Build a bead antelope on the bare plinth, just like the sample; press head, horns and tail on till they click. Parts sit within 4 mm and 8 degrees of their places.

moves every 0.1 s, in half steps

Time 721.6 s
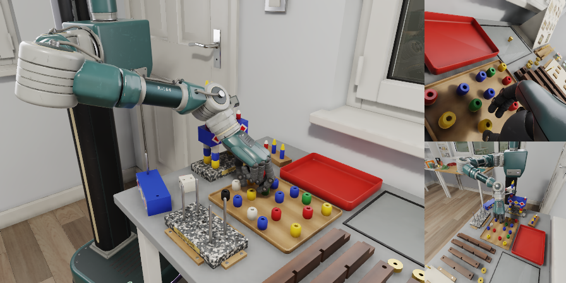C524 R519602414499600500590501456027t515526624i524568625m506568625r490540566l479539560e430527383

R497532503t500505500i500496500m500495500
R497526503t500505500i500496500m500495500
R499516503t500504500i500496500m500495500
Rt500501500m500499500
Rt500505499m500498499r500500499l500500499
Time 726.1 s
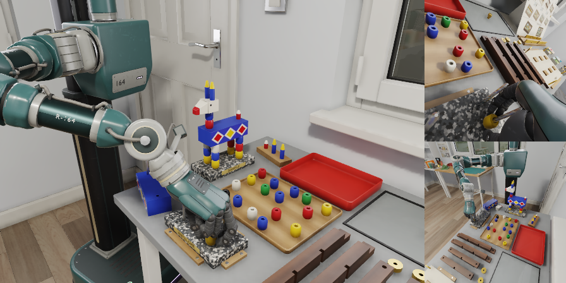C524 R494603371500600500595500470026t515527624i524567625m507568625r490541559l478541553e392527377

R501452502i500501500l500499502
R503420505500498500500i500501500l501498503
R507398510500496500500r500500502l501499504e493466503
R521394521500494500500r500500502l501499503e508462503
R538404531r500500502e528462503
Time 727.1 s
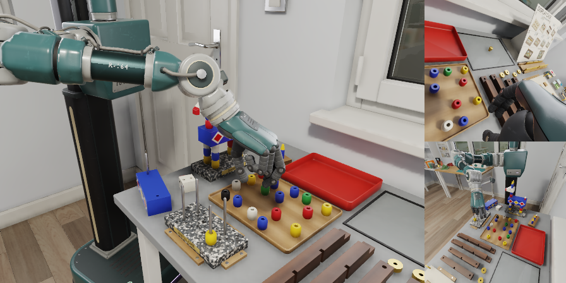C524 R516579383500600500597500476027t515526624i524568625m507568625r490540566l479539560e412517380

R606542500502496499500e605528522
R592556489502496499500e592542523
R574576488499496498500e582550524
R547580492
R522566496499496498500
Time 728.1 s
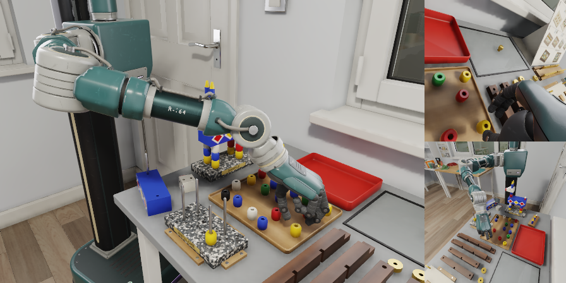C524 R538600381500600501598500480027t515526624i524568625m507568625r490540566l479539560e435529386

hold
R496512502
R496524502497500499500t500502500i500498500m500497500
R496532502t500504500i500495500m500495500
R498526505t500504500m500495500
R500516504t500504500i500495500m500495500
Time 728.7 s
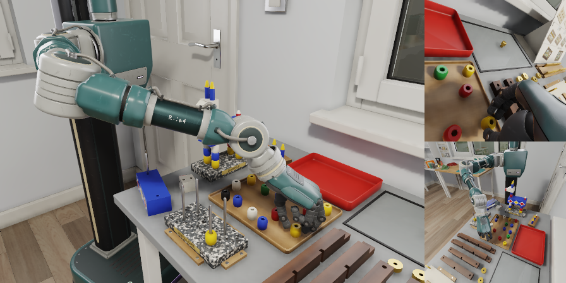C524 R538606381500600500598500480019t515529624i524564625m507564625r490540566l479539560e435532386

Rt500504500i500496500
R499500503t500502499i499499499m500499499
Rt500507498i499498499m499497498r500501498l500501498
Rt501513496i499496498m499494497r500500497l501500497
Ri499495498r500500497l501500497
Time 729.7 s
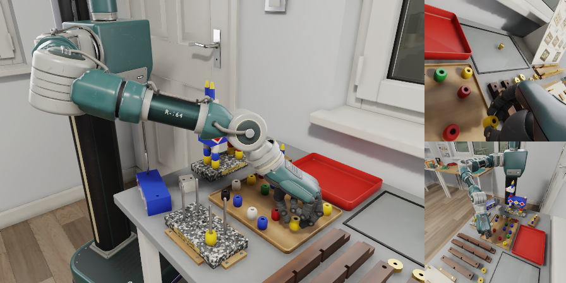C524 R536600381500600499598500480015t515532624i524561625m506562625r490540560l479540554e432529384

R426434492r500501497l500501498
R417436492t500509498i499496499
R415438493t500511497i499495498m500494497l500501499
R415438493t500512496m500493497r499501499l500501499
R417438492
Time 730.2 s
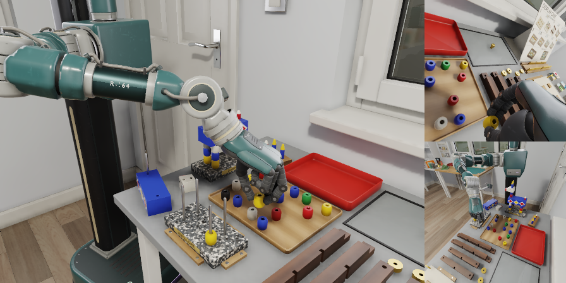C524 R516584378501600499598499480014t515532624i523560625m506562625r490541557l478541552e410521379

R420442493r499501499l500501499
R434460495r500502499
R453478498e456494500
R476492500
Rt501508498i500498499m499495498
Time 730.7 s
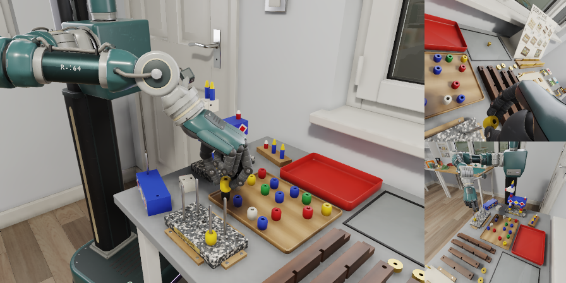C524 R501576377501600500598499480014t515532624i523560625m507562625r490543556l478542551e395518378

R499500503501500502500
hold
Rt500508498
R499500503
R499510503
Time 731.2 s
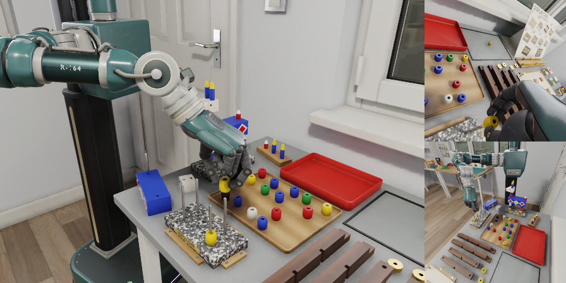C524 R501576377500600500598500480015t515532624i524561624m506562625r490543556l478542551e395518378

R499524503
R499530503
R499530503
R501540502
R499556503
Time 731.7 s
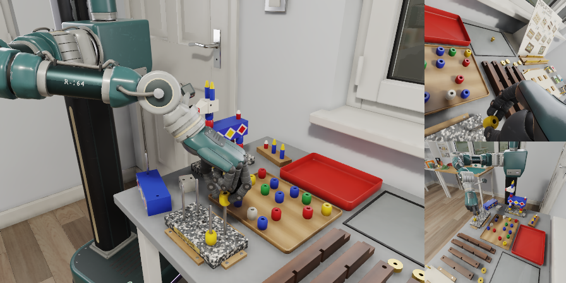C524 R501585377500600500598500480015t515532624i524561624m506562625r490543556l478542551e396521378

R499572503e510522498
R499576503t500506499i499498500m500496499e514524498
R501568502t500502500i500499500m500499500e513520499
R501552502t500499500i500501500m500501500
R499528503m500501500
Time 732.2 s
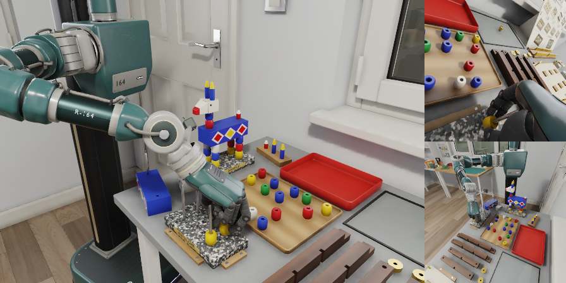C524 R501601377500600500598500480017t515530624i524562625m506563625r490543556l478542551e399526377

R499508503t500498500i500502500m500502500
Rt500498500i500503500m500503500
Rt500497500
Ri500502500m500503500r500498504l500499503
R499496503t500498500i500502501
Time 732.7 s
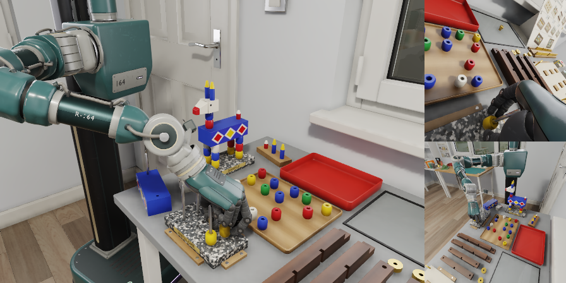C524 R501602377500600500598500480024t515527624i524565625m506566625r490542558l478541552e399527377

R499478503i500502501r500498507l501498506
R500452504i500502500r500500504l500499503
R503422505i500501500r500500504l500500503
R504402509l500500502
R513394514500502500500r500500502e500458504
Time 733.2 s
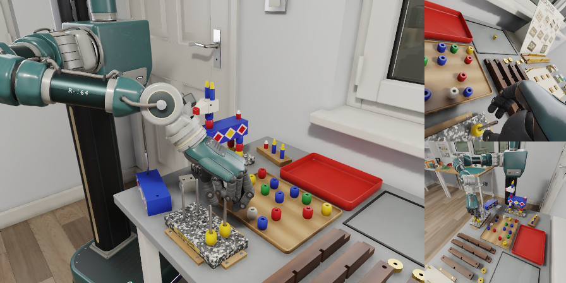C524 R502588377500600500598500480026t515526624i524567625m506567625r490541564l478540557e397523378

R523400522r500500502
R541420536l501500501
R553450548m501501500r500499501
R566490558500502500500
R574522560l500499501
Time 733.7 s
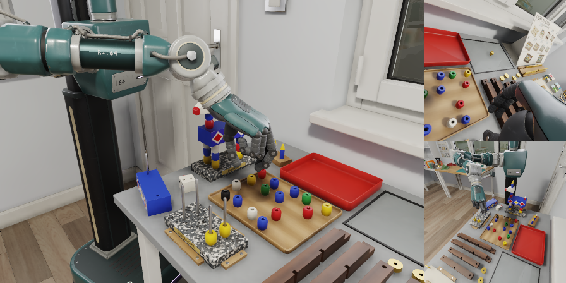C524 R513572386500600500598500479026t515526624i524568625m506568625r490540566l479540559e407515379

R581544557500502500500e593506516
R584550547e596510522
R587552537499502498500
R589552530
R591552522499502498500
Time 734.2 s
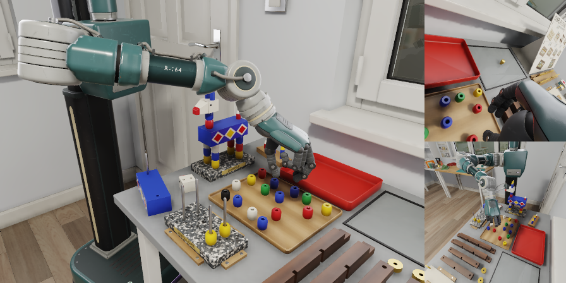C524 R537586397500600500597500477027t515526624i524568625m507568625r490540566l479539560e431519385

R593552515
R593552510499502498500
R587550506499502498500e587546555
R568544504499502498500e566540549
R546534503e545532536
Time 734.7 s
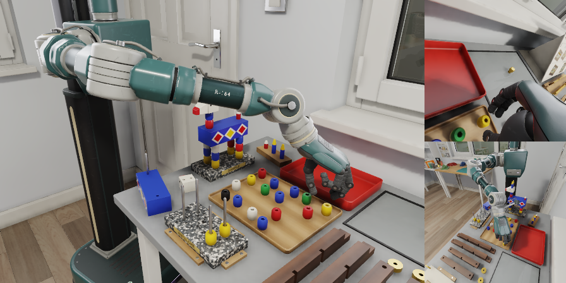C524 R558598399499600500597501476027t515526624i524568625m507568625r490540566l479539560e453529397

R521520502
hold
hold
hold
R499512498
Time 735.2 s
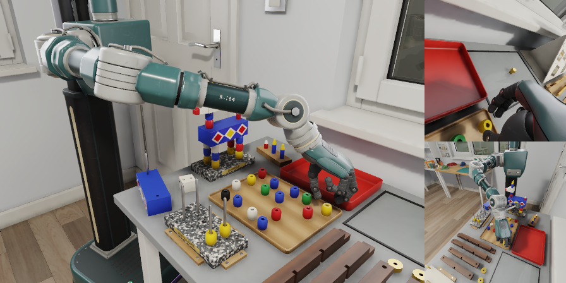C524 R559600399500600500597500476027t515526624i524568625m507568625r490540566l479539560e455531399

R498524496500502500500t500502500i500497500m500497500
R498532496t500505500i500495500m500495500
R498526501i500495500m500495500
R499516503t500504500i500495500m500495500
Rt500499500i500499500m500499500
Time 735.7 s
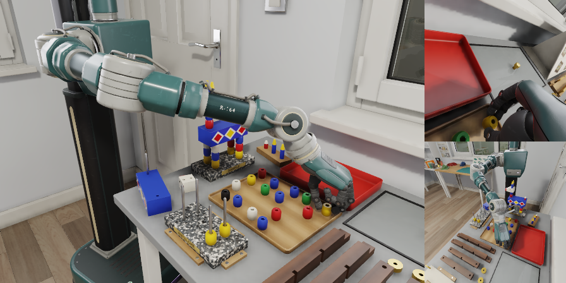C524 R559606398500600500597500475017t515531624i524562626m507562626r490540566l479539560e456535400

Rt501505499i499497499m499498499r500500499l500500499
Rt501511497i499496498m499496498r500500497l501500497
Rt502514496i499494498m500494497
Rt501512496r500500497l501501497
R499496503t501512496i499493498m500493497r500500497l501501497
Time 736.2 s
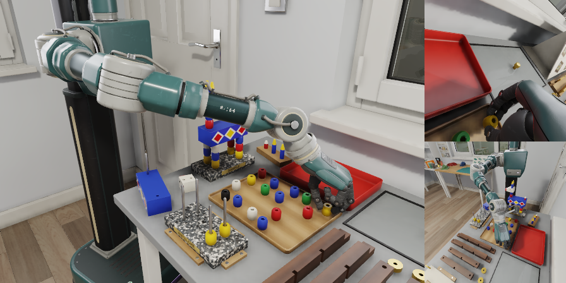C524 R559606398500600500597500475013t515533624i524561625m507562625r490540562l479539556e456535400

R496482502r500500497
R487464501m499493498r500500497l500500498
R462452498r500500497l500500498
R431452494e441454453
R407456490r500501498l500501498
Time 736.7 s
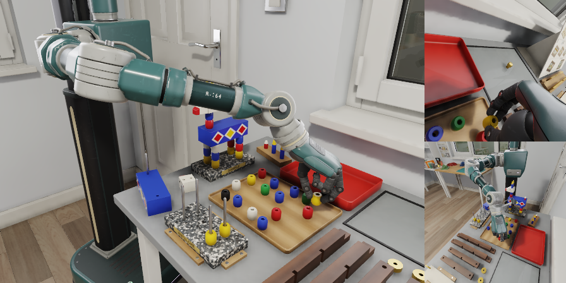C524 R550597397501600500597499475013t515533624i524561625m506561625r490540558l479540553e449528394

R396460491
R392464490
R392464490t500511496r499501499l500501499
R392464490499498503500e398472466
R392462490e397474473
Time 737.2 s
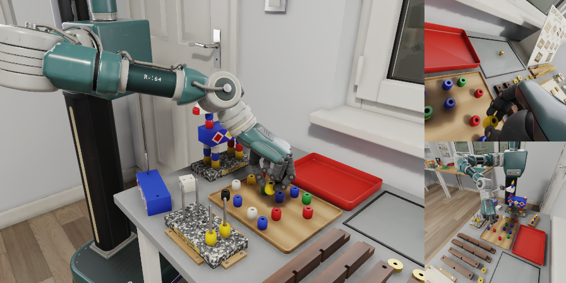C524 R523588394501600499597499475013t515533623i524560625m506561625r490541557l478542551e423520382

R391462489t500512497r500502499e395484478
R391464489e391490484
R393464488
R392464490
R394464490
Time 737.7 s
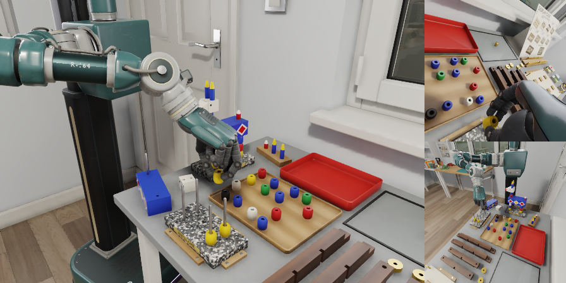C524 R496579391501600500597499475013t514533624i524560625m506561625r490543556l478542551e395517378

R396466491
R416480490
R440492495
R469500499499500503500
hold
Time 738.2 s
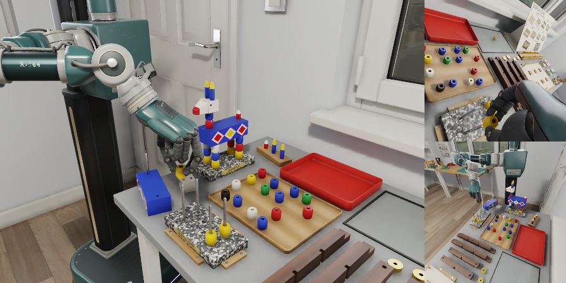C524 R480575389500600500597500475013t514533624i524560625m506561625r490543556l478542551e375521381

hold
hold
R500512500
R500526500
R499532503
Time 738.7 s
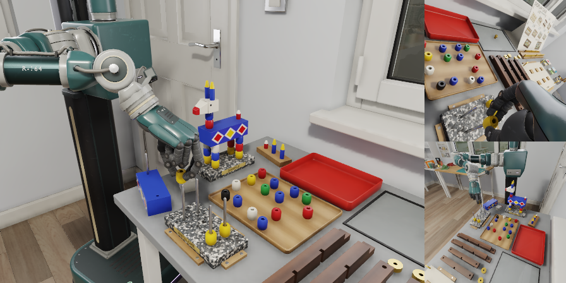C524 R480579389500600500597500475013t514533624i524560625m506561625r490543556l478542551e375522381

R499532503
R499540503e502504499
R501556502
R501568502
R499578503t501509498i499495499m500495498
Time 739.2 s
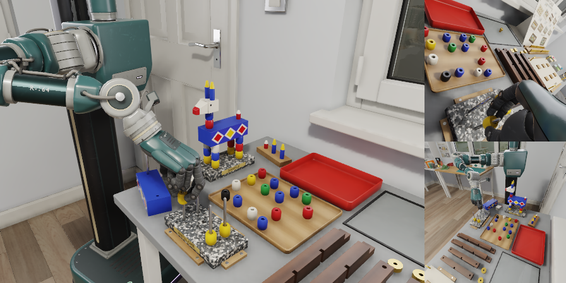C524 R480592389499600500597500475013t514533624i524560625m506561625r490543556l478542551e377524380

R499570503t500503499i500498499m500498499
R499554503t500499500i500501500m500501500
R499530503t500499500i500502500
Rt500499500i500502500m500502500
Rt500498500i500503500m500503500
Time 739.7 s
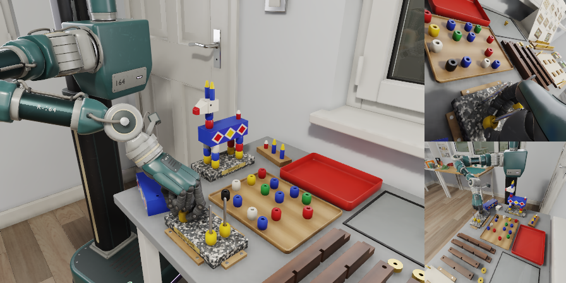C524 R480602389500600499597500475017t514531624i524562625m506563625r490543556l478542551e379528379

Rt500496500i500504500m500505500r500499501l500499501
Rt501496500i500504500r500499502
Rr500498506l500498505
R501494502m501501500r500499504
R501476502i499501500
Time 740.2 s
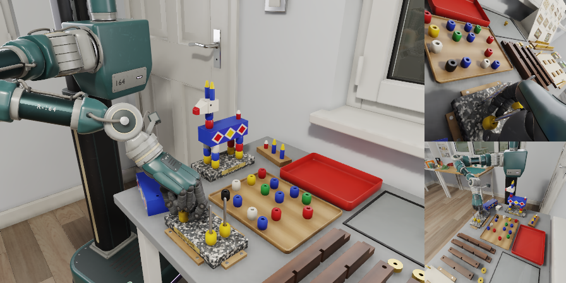C524 R480601389500600499597500475026t515527624i524567625m506568625r490541561l478539555e379528379

R502450504t500499500r500498503l501499503e488482503
R503420505r500498503e489474505
R508400507r500499503e491470504
R521392512500500500500l500500502e507468501
R537400518r500501501e530464497
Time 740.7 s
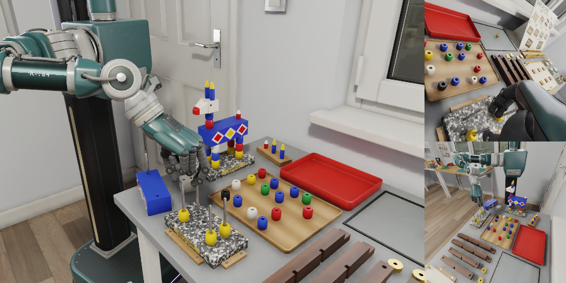C524 R483579390500600499597500475027t515526624i523568625m507568625r490539565l479538559e378521380

R559428528r500501501e561464494
R578460535r500501501e585464494
R591498540e601476495
R595526538r500500501e603486499
R596544531502500499500
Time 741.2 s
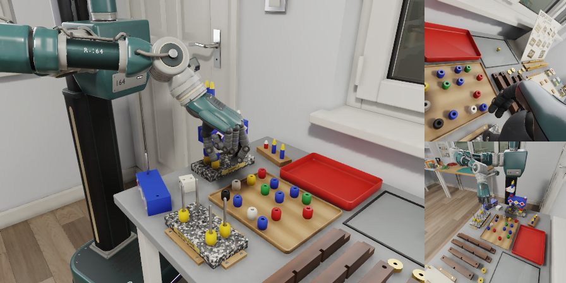C524 R504576398499600500597501475027t515526624i523568625m507568625r490540566l478538559e400514379

R596548522
R598550512
R599550505
R600550498e595526524
R600548491e590530529
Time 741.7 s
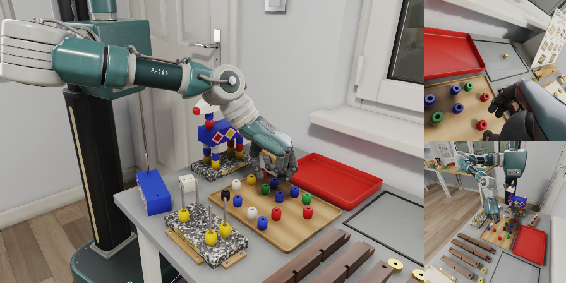C524 R529589399499600501597501475027t515526624i523568625m507568625r490540566l478538559e426518383

R597548486e588534534
R592548484
R573544486
R549536491
R522520494498500496500
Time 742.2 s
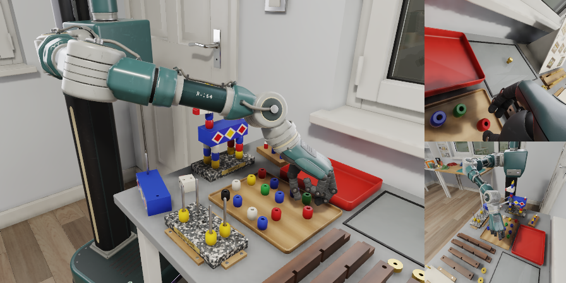C524 R548599396499600500597501475027t515526624i523568625m507568625r490540566l478538559e445527391

R505508497
hold
R499500503
R499502503
R499514503
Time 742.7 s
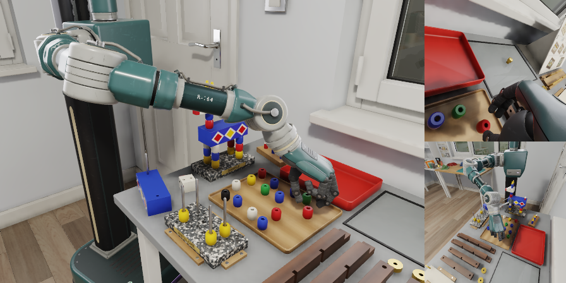C524 R548600396500600500597500476027t515526624i523568625m507568625r490540566l478538559e445528392

R498528501t500502500i500498500m500497500
R498536501t500504500i500496500m500495500
R499532503t500504500m500495500
R499520503t500504500i500496500m500495500
R499506503t500504500i500496500
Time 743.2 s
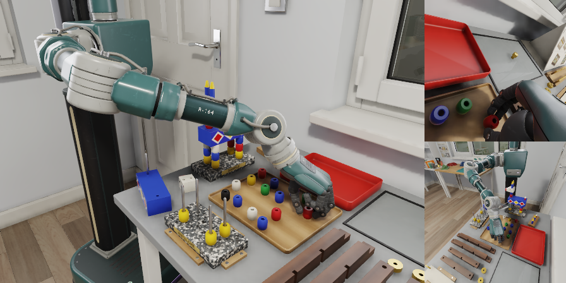C524 R548607395500600500597500476018t515530624i523563625m507562626r490540566l478538559e446532392

Rt500499500i500499500m500499500
Rt500504499m500497499r500500499
Rt501510497i500497499m499495498r500500497l501501498
Rt501514496i499495498m499493497l501501497
R499496503r500500497
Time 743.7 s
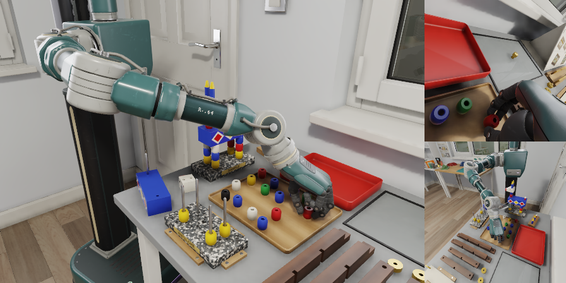C524 R548607395500600500597500476015t515532624i523562625m506561625r490540563l479539557e446532392

R496476502i499494499m500492497r500500497l501500497e499486498
R488454499i499494499r500500497e488470492
R463436486r500500497l500500498
R435434473r500500497l500500498
R414436462
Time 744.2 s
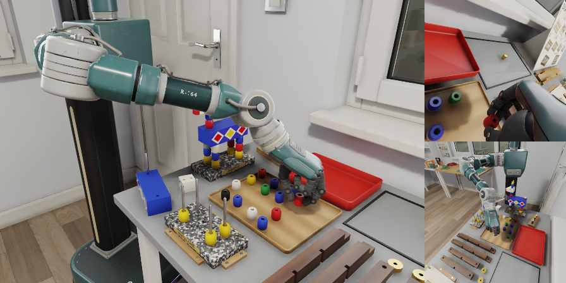C524 R539595391501600500597499475014t515532624i523561625m506561625r490540559l479539554e438525388

R405446460501500502500t500513496r500501498l500501498
R401454458e401476466
R401456458e400476474
R399456458r499501499l500501499e393482479
R399454458e396492484
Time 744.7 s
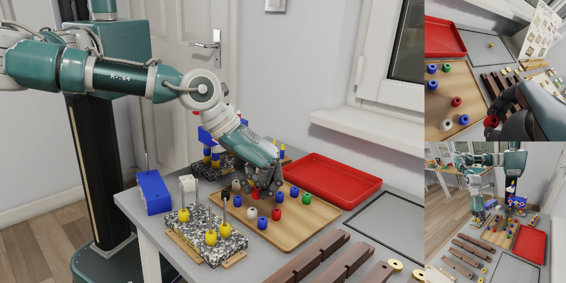C524 R514583380500600500597500475014t515532624i523561625m506561625r490541557l478541552e412519379

R398456457e396496491
R404460459r500501499l500501499
R421472468
R443488478
R471496489
